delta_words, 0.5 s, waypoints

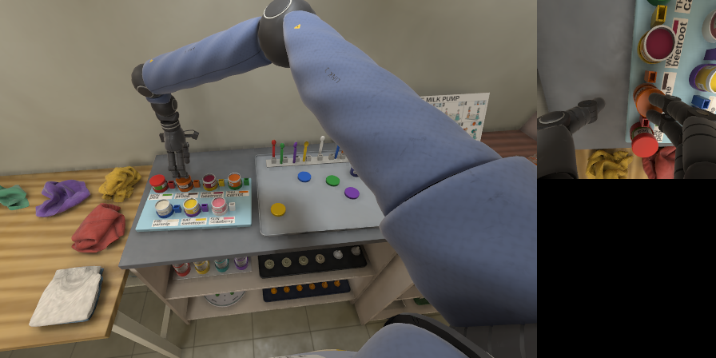R -336 634 678, -1 100 -5, 5 -5 -100, 69, tips 0 -47 176, 15 45 177, -15 45 177. Base. Head -15 46. Camera 720, 0 72 69, 100 0 0

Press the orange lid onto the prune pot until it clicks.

R right 28 up 17 near 11 tipaway 3 open 3t500500500i500502504m500504503 B500500500
